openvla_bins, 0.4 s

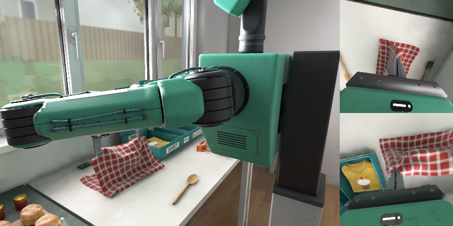R -148 105 1121, 0 97 25, -57 20 -80, 2. L -292 154 925, -1 97 25, -82 -15 55, 2. Base. Camera 543, 0 -97 -24

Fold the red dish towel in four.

103 155 150 125 128 126 0 102 155 152 127 129 126 8 128 128 128
